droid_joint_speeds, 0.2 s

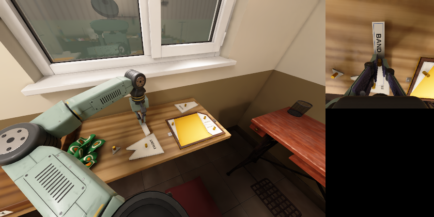R joints -54 101 80 109 76 96 113, 686 -14 70, 0 1 -100, 19 -98 -1, 10. Torso joints 578. Base. Head -14 40. Camera 238 -21 517, 74 -19 -64, -25 -97 0

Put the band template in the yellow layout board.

[0.13, 0.09, 0.01, 0.23, -0.10, -0.12, -1.05, 1.00, 0.000, 0.000, 0.000, 0.00, 0.00, 0.00]
